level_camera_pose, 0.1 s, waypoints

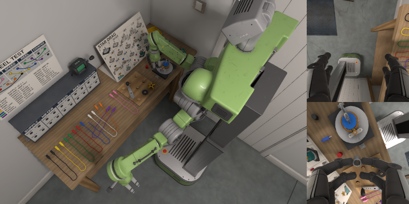R 52 1186 907, 1 100 0, 42 0 -91, 15, tips 18 -16 130, 18 14 131, -18 11 130, -18 -11 129. L -95 1119 166, 0 100 1, -79 -1 62, 126, tips 18 74 147, 18 -74 147, -18 -74 147, -18 74 147. Base. Camera 1309, 4 88 47, 100 -4 0
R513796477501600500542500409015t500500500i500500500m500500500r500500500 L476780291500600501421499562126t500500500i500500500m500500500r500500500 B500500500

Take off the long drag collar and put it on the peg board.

R500803468500600500508500400000t500503499i500494497m500498499r500502499 L476780291500600500422500562126 B501500500
